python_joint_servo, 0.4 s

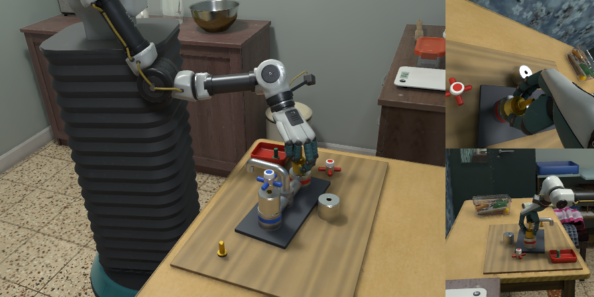R joints 19 -1 76 -31 -74 56, 522 -302 89, -2 0 -100, 60 -80 -1, 30, tips 16 24 124, 24 68 125, 6 69 125, -10 40 62, -21 39 56. Torso joints 410. Base. Camera 512 -1253 682, -16 85 -50, 99 15 -7
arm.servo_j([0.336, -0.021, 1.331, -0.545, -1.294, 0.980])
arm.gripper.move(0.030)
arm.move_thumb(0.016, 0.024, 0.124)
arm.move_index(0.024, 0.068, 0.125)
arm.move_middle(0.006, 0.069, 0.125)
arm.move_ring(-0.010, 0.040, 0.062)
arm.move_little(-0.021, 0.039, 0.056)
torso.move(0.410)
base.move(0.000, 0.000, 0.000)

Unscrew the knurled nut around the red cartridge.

arm.servo_j([0.237, 0.181, 1.544, 0.151, -1.132, 0.037])
arm.gripper.move(0.015)
arm.move_thumb(0.016, 0.038, 0.121)
arm.move_index(0.023, 0.060, 0.124)
arm.move_middle(0.005, 0.061, 0.122)
arm.move_ring(-0.009, 0.040, 0.058)
arm.move_little(-0.021, 0.040, 0.053)
